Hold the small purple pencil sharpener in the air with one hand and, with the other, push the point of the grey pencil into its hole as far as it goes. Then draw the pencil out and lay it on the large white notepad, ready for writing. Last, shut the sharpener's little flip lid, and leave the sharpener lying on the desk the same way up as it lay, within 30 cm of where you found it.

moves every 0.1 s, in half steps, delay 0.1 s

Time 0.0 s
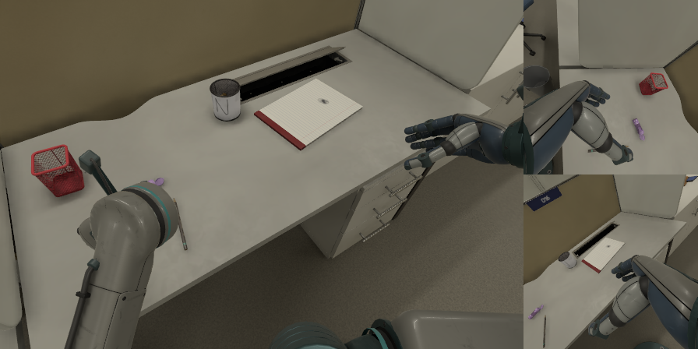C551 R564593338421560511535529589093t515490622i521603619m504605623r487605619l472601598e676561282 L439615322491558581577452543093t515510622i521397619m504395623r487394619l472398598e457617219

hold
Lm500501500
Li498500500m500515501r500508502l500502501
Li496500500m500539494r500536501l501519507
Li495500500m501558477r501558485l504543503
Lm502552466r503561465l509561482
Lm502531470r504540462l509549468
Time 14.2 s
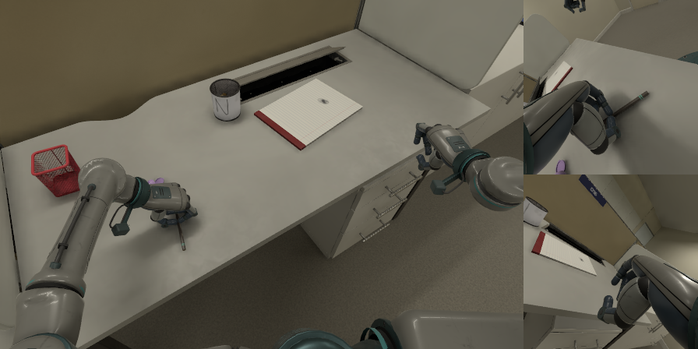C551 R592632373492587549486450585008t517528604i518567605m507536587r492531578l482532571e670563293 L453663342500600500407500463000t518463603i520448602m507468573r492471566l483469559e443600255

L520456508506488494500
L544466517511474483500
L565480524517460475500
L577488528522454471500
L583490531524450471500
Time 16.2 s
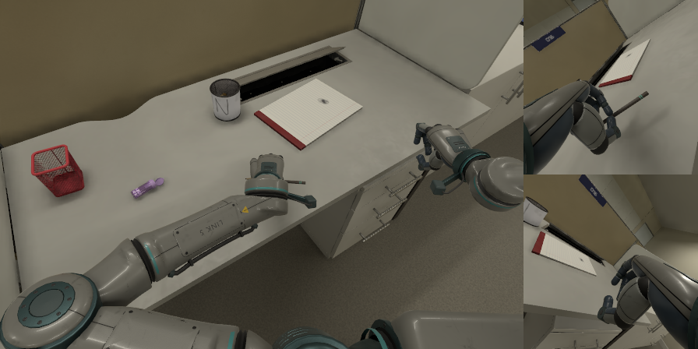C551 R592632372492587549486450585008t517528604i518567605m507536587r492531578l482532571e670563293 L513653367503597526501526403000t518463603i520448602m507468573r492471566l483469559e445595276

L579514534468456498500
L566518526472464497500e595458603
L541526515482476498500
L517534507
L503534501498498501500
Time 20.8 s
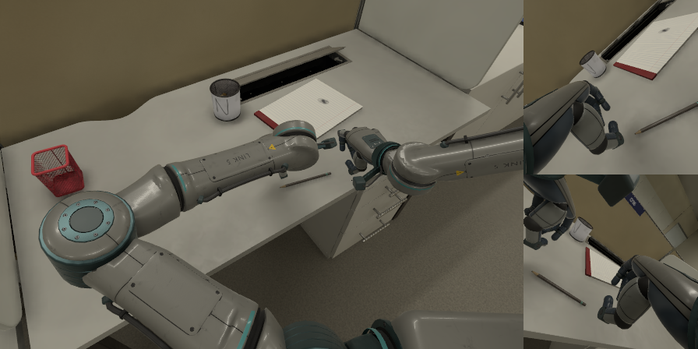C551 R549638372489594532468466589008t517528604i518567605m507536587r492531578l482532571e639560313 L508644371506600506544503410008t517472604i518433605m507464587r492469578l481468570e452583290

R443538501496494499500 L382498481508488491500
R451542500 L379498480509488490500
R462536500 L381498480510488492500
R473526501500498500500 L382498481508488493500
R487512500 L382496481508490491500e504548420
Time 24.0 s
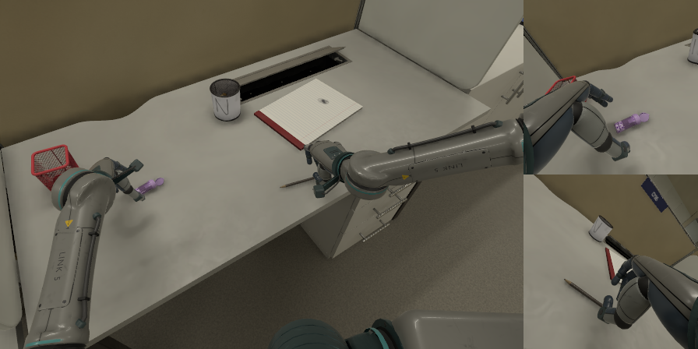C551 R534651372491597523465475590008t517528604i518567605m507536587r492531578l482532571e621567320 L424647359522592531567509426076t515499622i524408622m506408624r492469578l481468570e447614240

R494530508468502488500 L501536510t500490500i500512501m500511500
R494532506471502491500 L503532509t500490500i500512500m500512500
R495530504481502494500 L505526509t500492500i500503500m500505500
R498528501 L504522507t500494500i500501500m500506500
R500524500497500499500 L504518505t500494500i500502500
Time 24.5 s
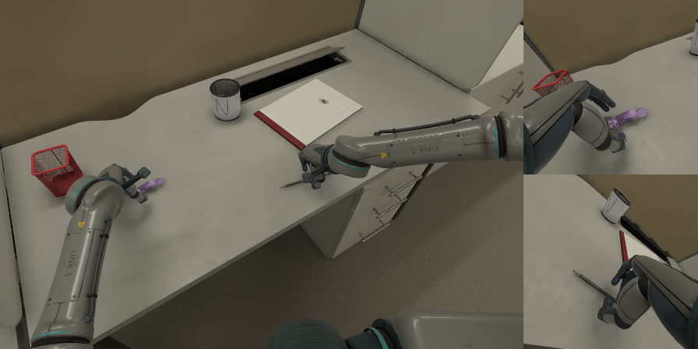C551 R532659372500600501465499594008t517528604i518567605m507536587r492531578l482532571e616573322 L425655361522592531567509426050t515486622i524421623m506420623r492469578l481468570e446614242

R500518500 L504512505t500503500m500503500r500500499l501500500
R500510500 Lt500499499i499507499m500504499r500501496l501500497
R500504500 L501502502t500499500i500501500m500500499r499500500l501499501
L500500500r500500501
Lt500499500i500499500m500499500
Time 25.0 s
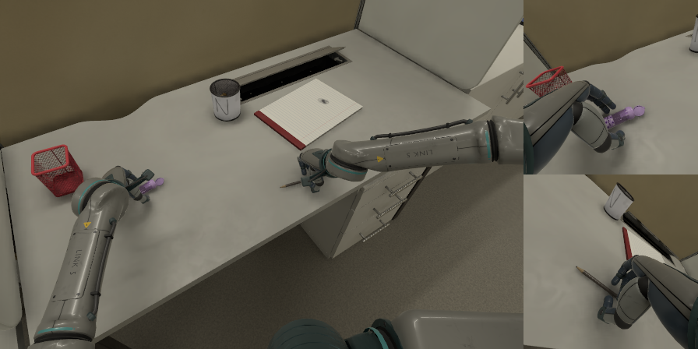C551 R532663372500600500465500594008t517528604i518567605m507536587r492531578l482532571e615575323 L425658362522592531567509426043t515483622i523425623m506425622r491469577l482468569e446613243

Lt500495499i500503500m500503500r500501497l501500499
Lt500499500i500500499m500500501r500500499l500500501
Li500499500l500500501
hold
Lm500499500
R501502502 L500502500
R499506504 L500506500
R498508505 L501506502
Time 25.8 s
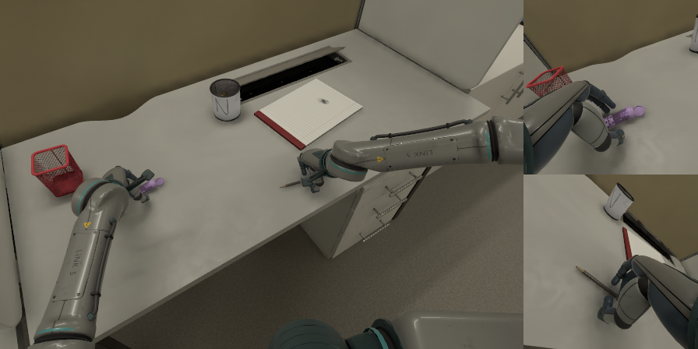C551 R532663373500600500465500594008t517528604i518567605m507536587r492531578l482532571e615575323 L425658362522592531567509426042t515481622i524424623m506424623r491469578l482468570e446613243

R499510503 L501504502
R500512500
R500512500 L500502500
R500510500
R500500500
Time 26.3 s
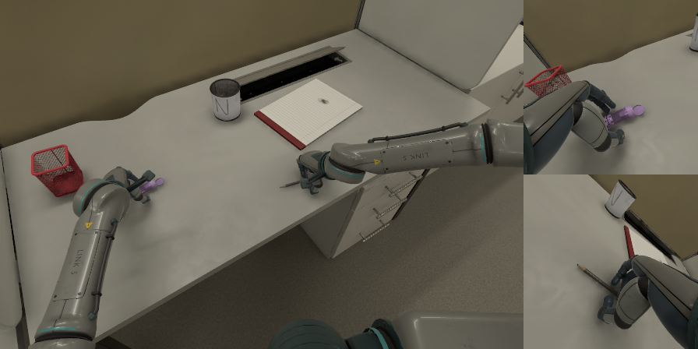C551 R532665373500600500465500594008t517528604i518566605m507536587r492531578l482532571e614577323 L425659362522592531567509426042t515481622i524424623m506424623r491469578l482468570e446613243

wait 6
R500502500
R500504500i499501501
hold
hold
L500502500t500495500i500505500m500506500
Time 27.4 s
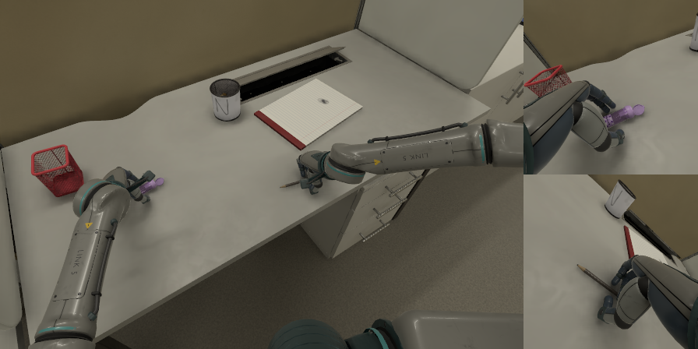C551 R532665373500600500465500594008t517528604i518566605m507536587r492531578l482532571e614577323 L425659362522592531567509426042t515481622i524424623m506424623r491469578l482468570e446613243

L500504500
L500504500t500495500i500505500m500506500
Ri499502501 Lt500496500i500505500m500506500
Lt500496500i500505500m500506500
Lt499496500i500505500m500506500
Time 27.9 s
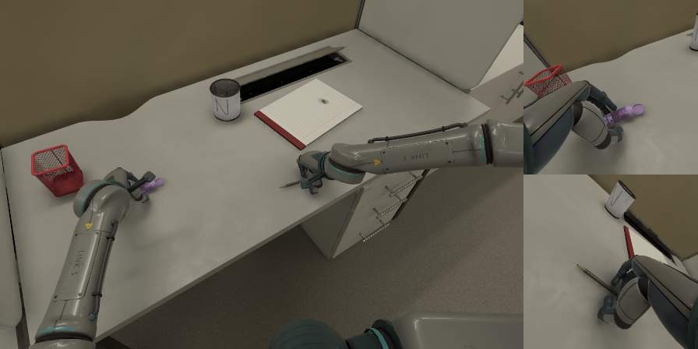C551 R532665373500600500465500594008t517528604i518566605m507536587r492531578l482532571e614577323 L425659362522592531567509426029t516476622i524431623m506432623r491469578l482468570e446613243

Lt499496500i500505500m500506500
Lt499495500i500505500m500506500
Lt500495500i500505500m500506500
Rt500505500i500496500 Lt500498499i500501500m500502499
Ri501496500 Lt501488496i499505499m500506497r500501498l501500499
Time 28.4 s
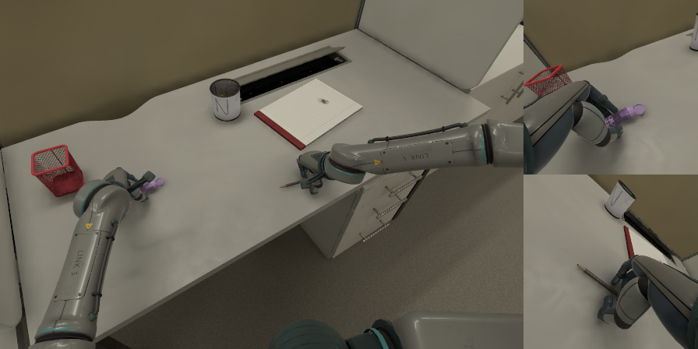C551 R532665373500600500465500594008t517528604i518567605m507536587r492531578l482532571e614577323 L425659362522592531567509426020t515473623i524437623m506439624r491469578l482468570e446613243

Ri501495500 Lt502478492i498510498m499511495r500501496l501501496
Rt500502500i501495499 Lt503472488i498514496m499514493l502501496
Ri500495499 Lr500501496l502501496
Rt500498500i500495499 Lt502473489i498515496m499515493r500501496l502500496
Rt500496500i500496499 Lr500501496l501500496
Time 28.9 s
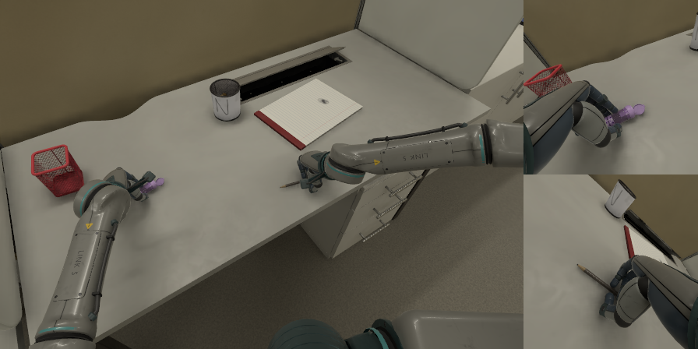C551 R532665373500600500465500594000t517534604i519559604m507536587r492531578l482532571e614577323 L425659362522592531567509426017t516470622i524438623m506439623r492470574l483469566e446613243

R500502500i501496499 Lr500501496l501501496
R500502500i501496499 Li498513496r500501496l501501496
R500504500t500501500i500499500m500500499
Rt500504499i500498499m500499497r500499497l501500498 Lr500501496l500500498
Rt500505499i500498498m500498496r500499496l502499496
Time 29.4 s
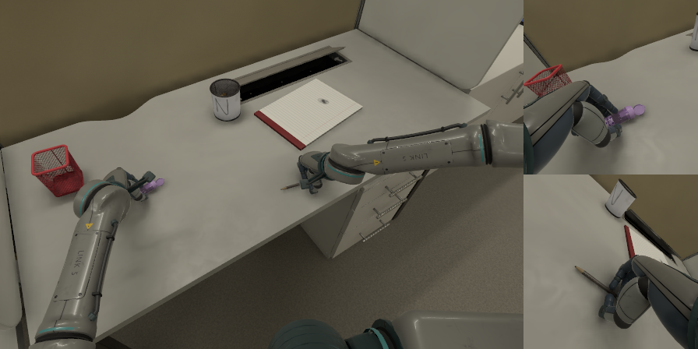C551 R532666373500600500465500594000t517532603i520554603m507536586r492531578l482532570e614577323 L425659362522592531567509426017t515471622i523438623m506439623r492471569l484470559e446613243

Rt501505499i501497498m500498496r500499496 Lt503472488r500500496l500499499
Ri501497499m500498496r500499496l502499496
Rt500503500m500498496r500499496l501499496
R500504500t500502500i500497499m500498496r500499496l501499496 Lr500500497l500500499
Rm500499496r500499496l501500497
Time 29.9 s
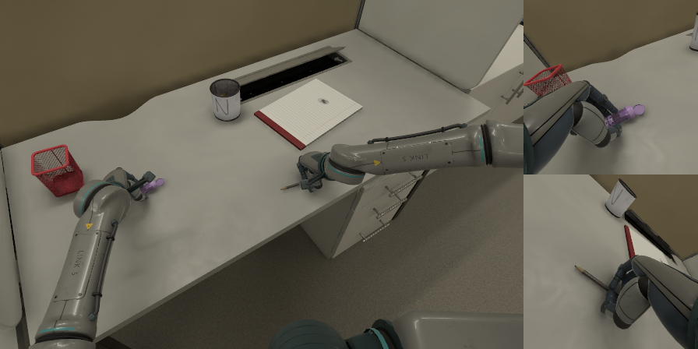C551 R532666373500600500465500594000t518537603i520553602m507533580r492530573l483530564e614577323 L425659362522592531567509426017t515471622i523438623m506439623r492471566l483469558e446613243

Rm500499496r500499496l501500497
R499504503m500499496r500499496
hold
Rm500500497r500500497l500501499
hold
hold
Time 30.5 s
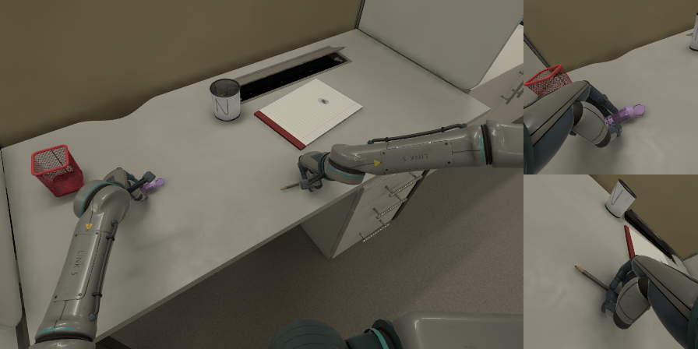C551 R532666373500600500465500594000t518537603i520553602m507532574r492529567l483531559e614577323 L425659362522592531567509426017t515471622i523438623m506439623r492472564l483469556e446613243

R500502500m500501499r500500497 L499498503
R500498500 L499492503
R501490502 L500482500
R500480500 L502470499
R500468500t500503498i501495497r499501498 L507456502500502500500
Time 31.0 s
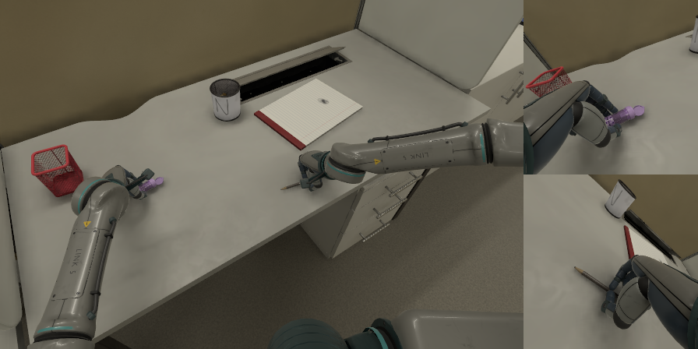C551 R532664373500600500465500594000t518537603i520553602m507533573r492529566l483531559e615577323 L425657362522592531567509426017t515471622i523438623m506439623r492472564l483469556e446613243

R500458500503500501500 L518448504500506500500
R501448504508502504500 L546450510500512500500
R507440508515506506500 L573456515500520500500
R513436514526510508500 L591462519501526502500
R514440516536512511500 L598466519501528502500
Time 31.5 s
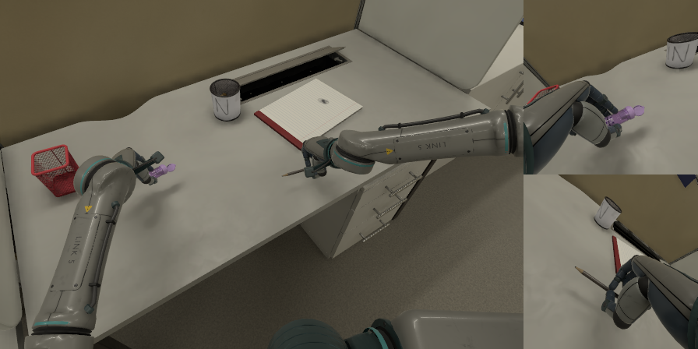C551 R533651375497600508468491594000t518538604i520553603m507533573r492529566l483531559e617569321 L437644365525592529558509419017t515471622i523438623m506439623r492472564l483469556e445612244

R515448518541514514500 L602470520500530500500
R515456520543514515500e506482492 L605476521500530500500
R511468520541514514500 L605480523500530500500
R506480517534512514500 L605484523500530500500
R493490511524508509500 L603490522500530500500
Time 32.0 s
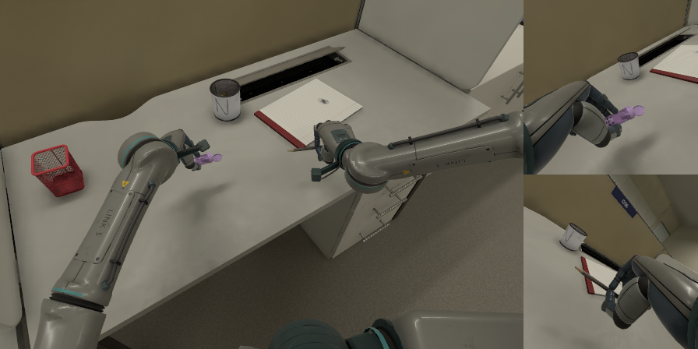C551 R536639381488589544484454587000t518538604i520553603m507533573r492529566l483531559e619562318 L466637370531593521534510406017t515471622i523438623m506439623r492472564l483469556e444607250

R480494503514504504500 L600494521500528500500
R472500497507502502500 L589496518502522499500
R470500498 L572498513502514499500
R476500498 L547498507500506500500t502473489r500500498
R484500497 L527498504500502500500
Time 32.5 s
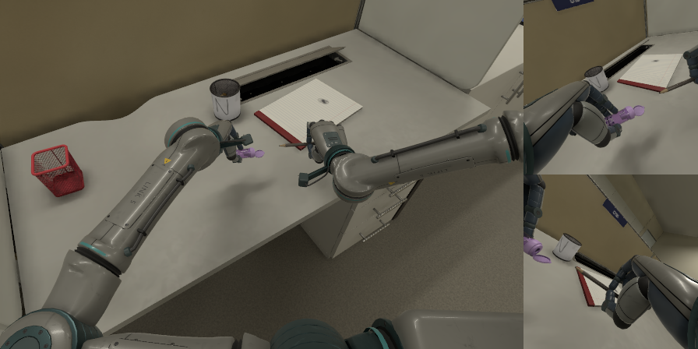C551 R530637382486584553488446583000t518538604i520553603m507533573r492529566l483531559e611563318 L490636375534593515515510402017t515471622i523438623m506439623r492472564l483469556e443598263

L511500502
R497500499 L503500501
L500500500
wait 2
R497506503499494504500
R492514507499488509500
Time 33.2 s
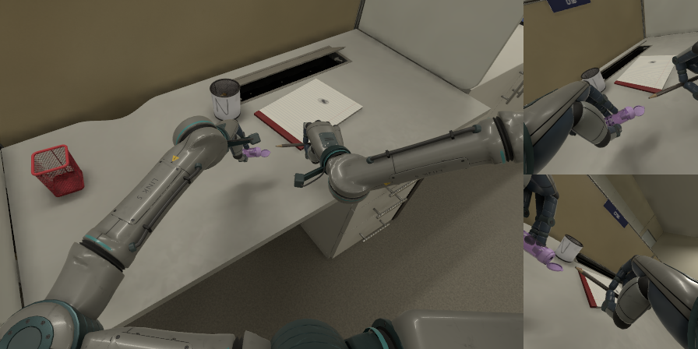C551 R529637381486584553488446583000t518538604i520553603m507533573r492529566l483531559e610563318 L491636375534593515514510402017t515471622i523438623m506439623r492472564l483469556e443598264

R492516509499484511500
R492514507499484511500
R488508502
R483502500
R475498496
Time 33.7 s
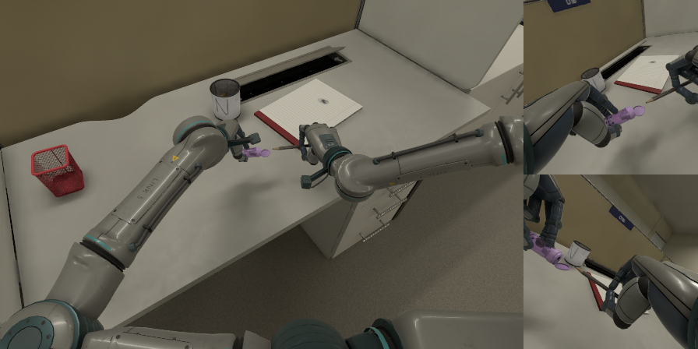C551 R526640383474583550483445582000t518538604i520553603m507533573r492529566l483531559e614568320 L491636375534593515514510402017t515471622i523438623m506439623r492472564l483469556e443598264

R475498494
R479498495
R486498496
R493502498
R498504501
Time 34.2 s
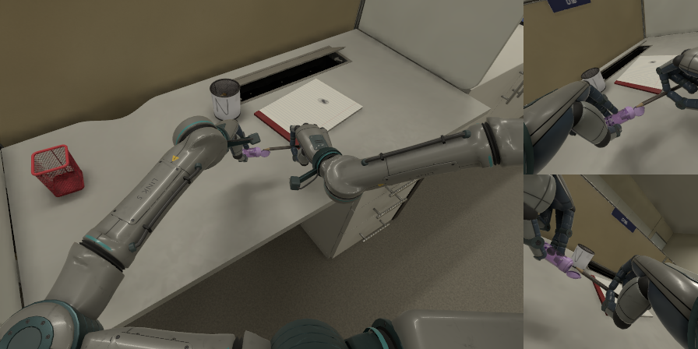C551 R520640382474583550483445582000t518538604i520553603m507533573r492529566l483531559e610568320 L491636375534593515514510402017t515471622i523438623m506439623r492472564l483469556e443598264

R503508501
R503512501t499502498i501496498
R503514501
R503514501e508514506
Re508510504
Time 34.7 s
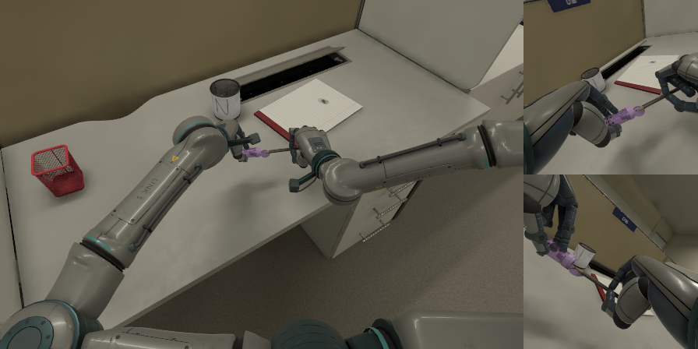C551 R520642382474583550483445582000t518538604i520553603m507533573r492529566l483531559e609570320 L491636375534593515514510402017t515471622i523438623m506439623r492472564l483469556e443598264

R502500499499500498500
R499482498501500485500
R497470499504500473500
R497474499504500480500
R497488499501500491500
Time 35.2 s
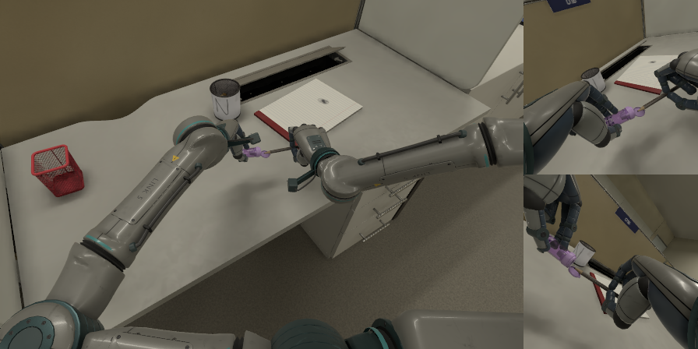C551 R521640382482584551477446581000t518538604i520553603m507533573r492529566l483531559e607567319 L491636375534593515514510402017t515471622i523438623m506439623r492472564l483469556e443598264

hold
hold
hold
hold
hold
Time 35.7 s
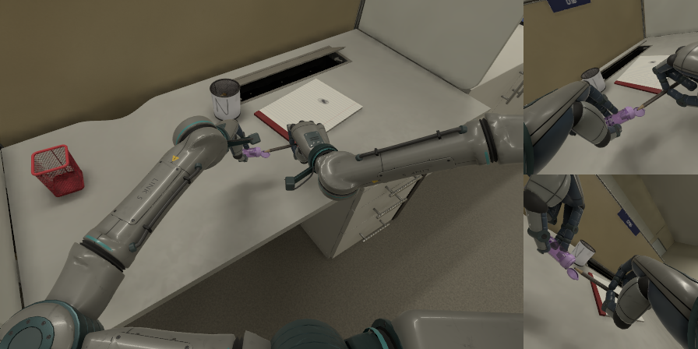C551 R521639382486584551475447581000t518538604i520553603m507533573r492529566l483531559e606566318 L491636375534593515514510402017t515471622i523438623m506439623r492472564l483469556e443598264

hold
R497500497502504499500
R494500496502508499500
R490500495
R490500497500504500500
R491502499
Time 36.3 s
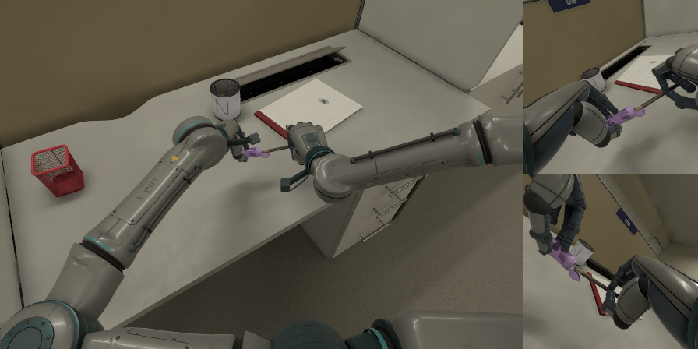C551 R520639381488584553478446581000t518538604i520553603m507533573r492529566l483531559e604566317 L491636375534593515514510402017t515471622i523438623m506439623r492472564l483469556e443598264

R491502499
R489502498
R489502498
R491502499
R491502499
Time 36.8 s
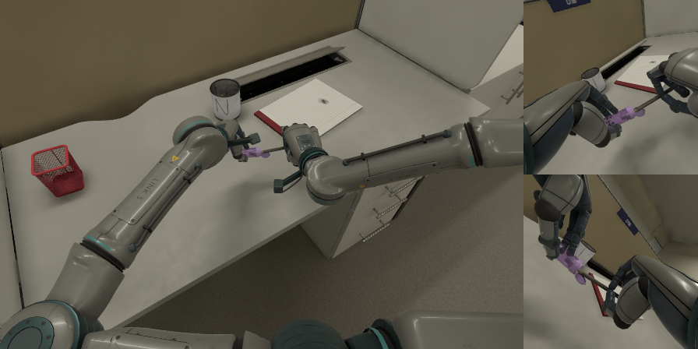C551 R517639381488584553479446581000t518538604i520553603m507533573r492529566l483531559e601567317 L491636375534593515514510402017t515471622i523438623m506439623r492472564l483469556e443598264

R490502497
R500500500
hold
hold
hold
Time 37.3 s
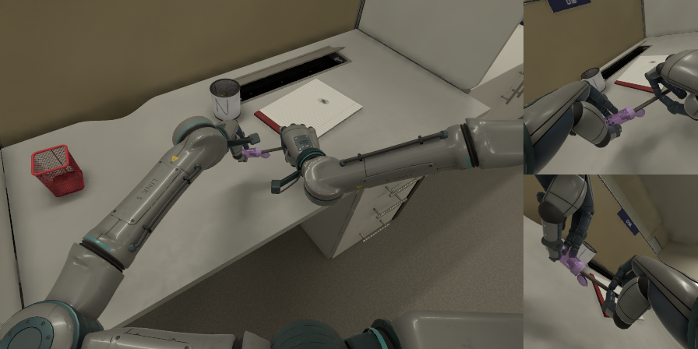C551 R516639380488584553479446581000t518538604i520553603m507533573r492529566l483531559e600567317 L491636375534593515514510402017t515471622i523438623m506439623r492472564l483469556e443598264

hold
hold
hold
R498500501
R497500499
R497500499
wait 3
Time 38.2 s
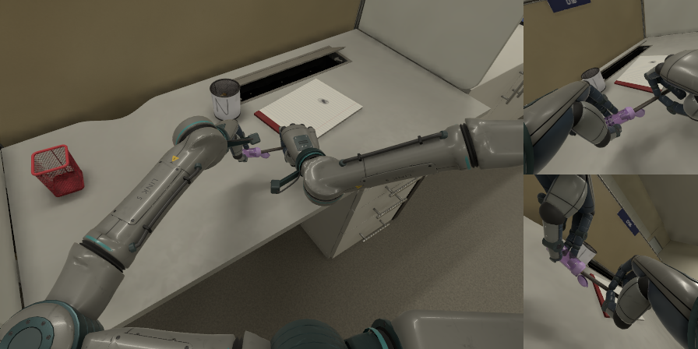C551 R516639380488584553479446581000t518538604i520553603m507533573r492529566l483531559e600567317 L491636375534593515514510402017t515471622i523438623m506439623r492472564l483469556e443598264

R500502500501502502500
R499504498499504504500
R497504497498502505500
R495500498499500504500
R496500499499500504500
R496504499498500507500
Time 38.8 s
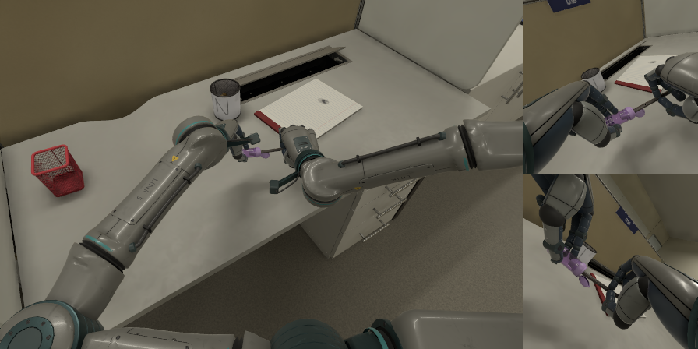C551 R515640380486584552482446582000t518538604i520553603m507533573r492529566l483531559e599568317 L491636375534593515514510402017t515471622i523438623m506439623r492472564l483469556e443598264

R496506499497500510500
R495506498498500511500
R493504498499500509500
R494502500500500506500
R493502498499500504500
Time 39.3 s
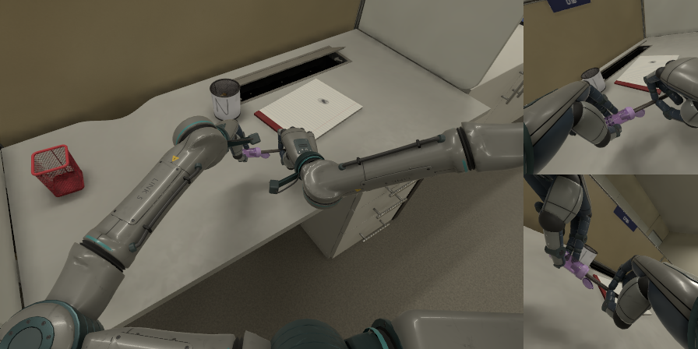C551 R514641380479584551486446583000t518538604i520553603m507533573r492529566l483531559e600570318 L491636375534593515514510402017t515471622i523438623m506439623r492472564l483469556e443598264

R493502498
R493500498
R500500500 L500500500
hold
Lt504473489m500516492
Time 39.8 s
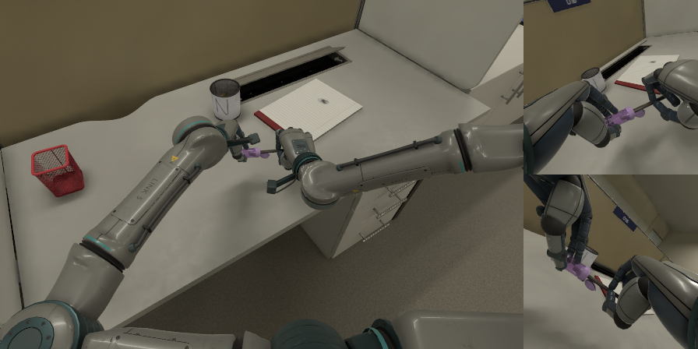C551 R512641379478583550487446583000t517539604i520553603m507533573r492529566l483531559e600570319 L491636375534593515514510402017t514471622i523438623m506439623r492472564l483469556e443598264

hold
hold
hold
hold
R497500499
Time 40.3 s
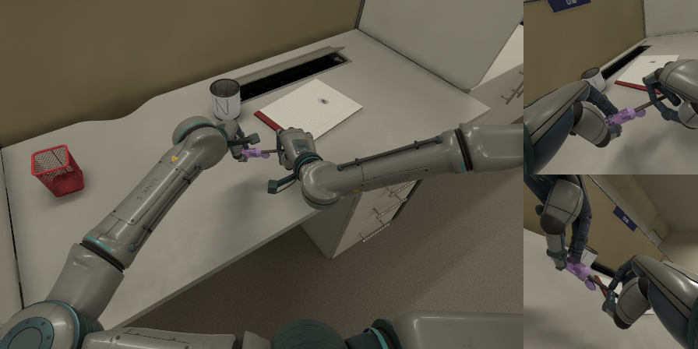C551 R513641379478583550487446583000t517539604i520553603m507533573r492529566l483531559e600570319 L491636375534593515515510402017t515471622i523438623m509439623r492472564l483469556e443598264

hold
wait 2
R506500500
R516502503
R528502507
R537504509
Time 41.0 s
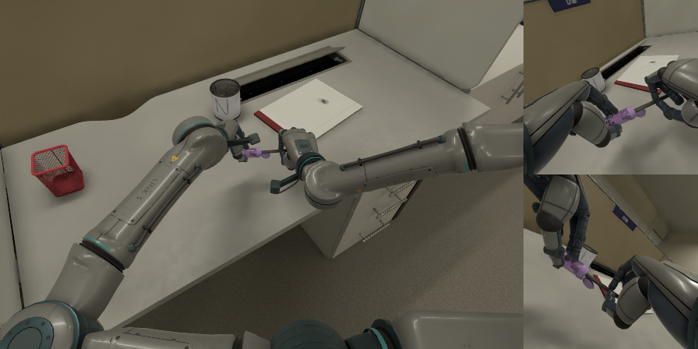C551 R515641380478583550487446583000t517538604i520553603m507533573r492529566l483531559e601570319 L491636375534593515514510402017t515471622i523438623m509439623r492472564l483469556e443598264

R546504512
R555504519 Lt504472489i499512497m496517492
R556504540497494497500
R552506565494488494500
R544504586494484494500 Lm501515493
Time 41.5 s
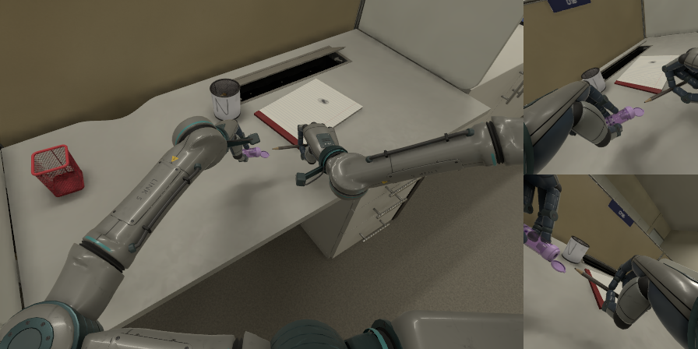C551 R528643387478584549484448584000t517539604i520553603m507533573r492529566l483531559e611568320 L491636375534593515514510402017t516471622i524438623m503440623r492472564l483469556e443598264

R539504595493480492500
R536508600492478490500t500503497
R534514598490476491500
R531518589491478492500
R527522579494480494500
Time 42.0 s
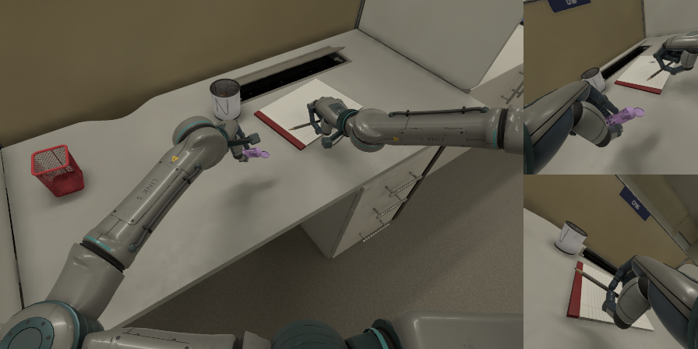C551 R537646412477590537464456582000t517539604i520553603m507533573r492529566l483531559e618575323 L491636375534593515514510402017t516471622i524439623m506440623r492472564l483469556e443598264

R525524572494482494500
R521522567496484495500
R508516554499484496500e425564498 Lt502472488
R498526526e467562503
R499538509499498498500e488548502
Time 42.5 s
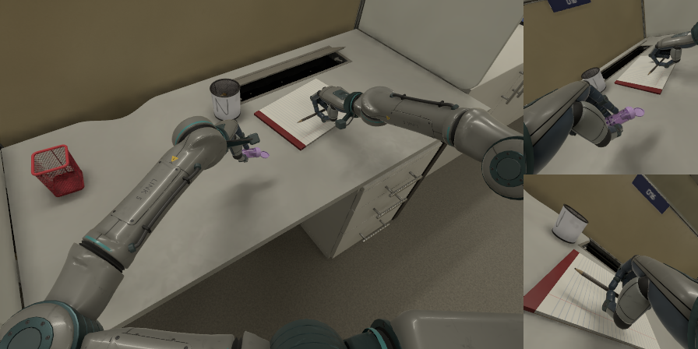C551 R543653428476593529449463578000t517539604i520553603m507533573r492529566l483531559e601585323 L491636375534593515515510402017t516471622i524439623m506440623r492472564l483469556e443598264

R499534503
R498524501
R501512502
hold
R500500500
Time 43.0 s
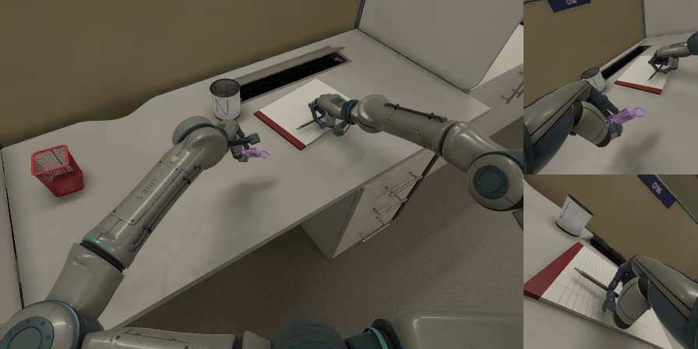C551 R543660429476593529449463578000t517539604i520553603m507533573r492529566l483531559e599594323 L491636375534593515514510402017t516471622i524439623m506440623r492472564l483469556e443598264

hold
hold
R500506500 Lt501472488
R500510500
R500512500
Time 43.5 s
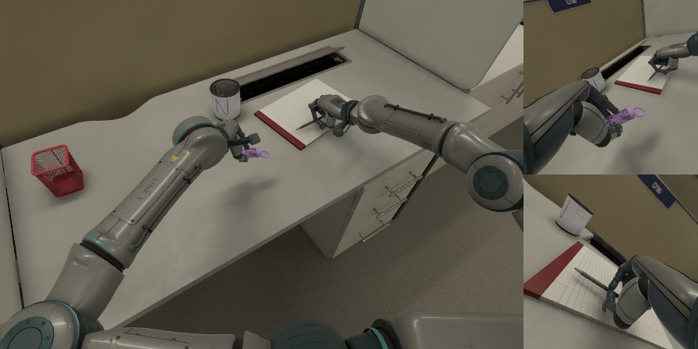C551 R543661429476593529449463578000t517539604i520553603m507533573r492529566l483531559e599594323 L491636375534593515514510402017t516471622i524439623m506440623r492472564l483469556e443598264

R500512500
R500512500
R500512500
R500500500
hold
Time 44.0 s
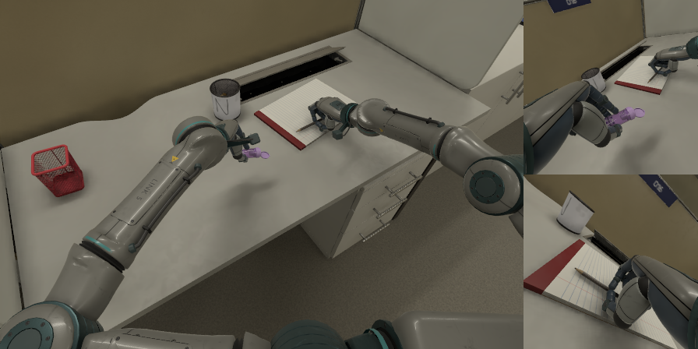C551 R543662429476593529449463578000t517539603i520554603m507533573r492529566l483531559e599597323 L491636375534593515514511402017t515471622i524439623m506440623r492472564l483469556e443598264

hold
hold
hold
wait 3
Re512506504 Le500500500
hold
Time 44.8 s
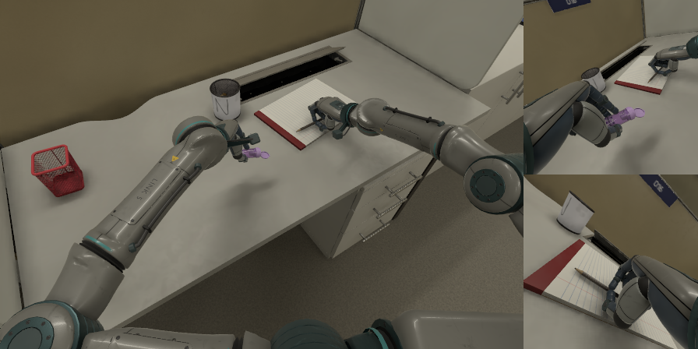C551 R543662429477593529449463578000t517539603i520553603m507533573r492529566l483531559e599596323 L491636375534593515514510402017t515471622i524439623m506440623r492472564l483469556e443598264

R503500501e514506504 Le499500498
Re514506504 Le499500498
hold
R500502500e509506501 Le499500498
R500502500e511510502
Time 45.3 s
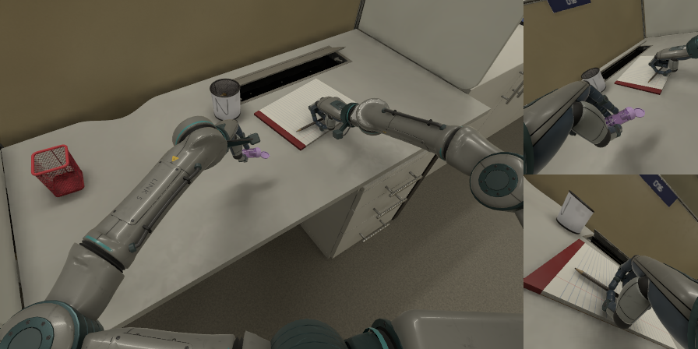C551 R543662429476593529449463578000t517539603i520553603m507533573r492529566l483531559e603598324 L491636375534593515514511402017t515471622i524439623m506440623r492472564l483469556e443598264

Re507506502
R502502499493500498500
R500500500500500500500
hold
hold
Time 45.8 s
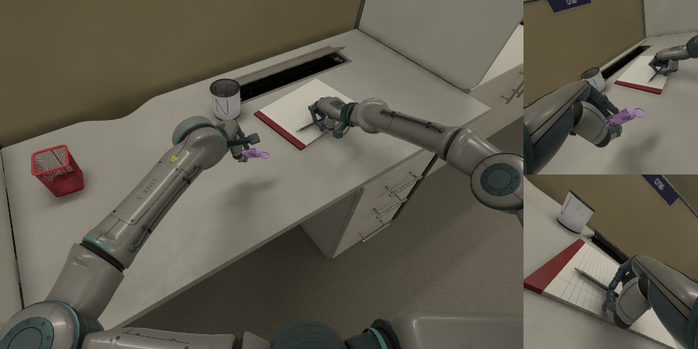C551 R543662429476593529449463578000t517539603i520553603m507533573r492529566l483531559e603598324 L491636375534593515514510402017t515471622i524439623m506440623r492472564l483469556e443598264

hold
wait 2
R501502497495500498500
R502500495487500494500
R502500495485498493500
R502502495484498491500
